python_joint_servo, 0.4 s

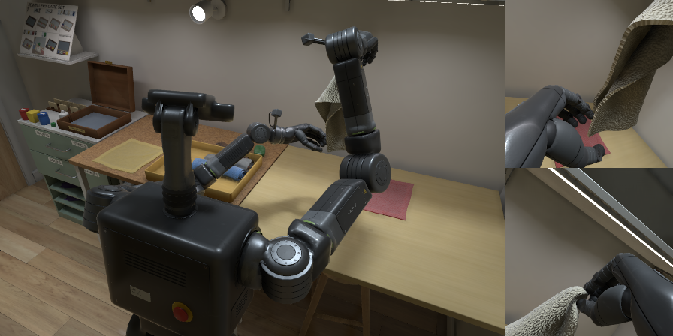R joints 105 17 -27 79 20 -93 27, 646 -208 1322, 62 -1 -78, 78 -12 62, 0, tips 16 39 124, 20 55 127, 4 45 123, -12 47 121, -28 49 109. L joints 70 1 -36 70 61 -45 47, 652 -141 1033, -5 -92 -39, -98 13 -17, 39, tips 15 -20 125, 21 -74 126, 4 -74 125, -12 -75 122, -28 -77 110. Torso joints 207. Base. Camera -392 -356 1602, 77 35 -54, 41 -91 -1
right.servo_j([1.825, 0.303, -0.472, 1.378, 0.355, -1.629, 0.466])
right.gripper.move(0.000)
right.move_thumb(0.016, 0.039, 0.124)
right.move_index(0.020, 0.055, 0.127)
right.move_middle(0.004, 0.045, 0.123)
right.move_ring(-0.012, 0.047, 0.121)
right.move_little(-0.028, 0.049, 0.109)
left.servo_j([1.214, 0.023, -0.635, 1.220, 1.069, -0.787, 0.828])
left.gripper.move(0.039)
left.move_thumb(0.015, -0.020, 0.125)
left.move_index(0.021, -0.074, 0.126)
left.move_middle(0.004, -0.074, 0.125)
left.move_ring(-0.012, -0.075, 0.122)
left.move_little(-0.028, -0.077, 0.110)
torso.move(0.207)
base.move(0.000, 0.000, 0.000)

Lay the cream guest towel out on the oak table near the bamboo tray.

right.move_thumb(0.017, 0.057, 0.117)
right.move_index(0.020, 0.039, 0.121)
right.move_middle(0.005, 0.045, 0.123)
right.move_ring(-0.012, 0.047, 0.122)
right.move_little(-0.028, 0.050, 0.109)
left.servo_j([1.214, -0.012, -0.648, 1.192, 1.044, -0.764, 0.835])
left.move_thumb(0.015, -0.019, 0.125)
left.move_middle(0.004, -0.074, 0.126)
left.move_ring(-0.012, -0.075, 0.121)
